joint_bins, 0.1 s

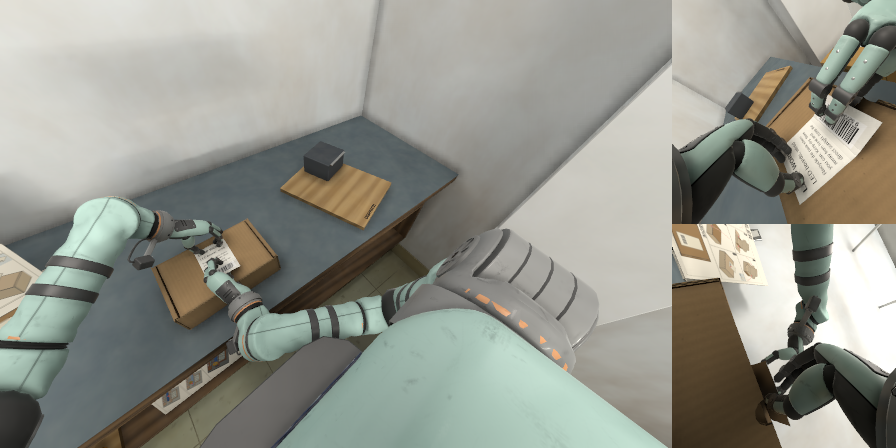R joints 14 14 -56 111 89 75 -147, 434 -34 96, 80 -23 -55, 59 31 74, 17, tips 14 24 104, 18 53 106, 4 52 105. L joints 60 15 -39 67 97 -87 -21, 519 -35 87, 0 0 -100, 0 100 0, 26, tips 13 -20 104, 18 -61 105, 3 -58 105. Torso joints 270. Base. Camera 99 -51 591, 43 -45 -79, -66 -75 6

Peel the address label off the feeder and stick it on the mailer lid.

128 128 128 129 128 128 127 61 128 128 128 128 128 128 128 128 128 128 128 128 128 128 128 128 92 128 128 128 128 128 128 128 128 128 128 128 128 128
